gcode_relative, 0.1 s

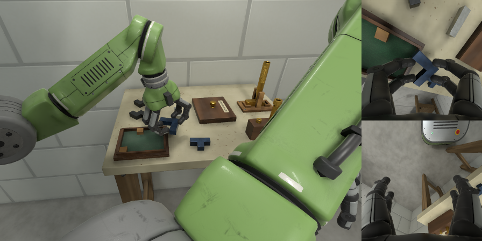R 393 -236 106, 0 0 -100, 0 100 0, 126, tips 18 -74 147, 18 74 147, -18 74 147, -18 -74 147. L 433 96 44, 21 -6 -98, 95 -24 21, 30, tips 19 27 131, 18 -19 131, -18 -20 131, -18 26 131. Base. Camera 112 -220 383, 62 53 -58, 65 -76 0

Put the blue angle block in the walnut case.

T2 G91 G1 X-8.2 Y11.0 Z-2.9 A-0.3 B-0.1 C4.1 S15.0
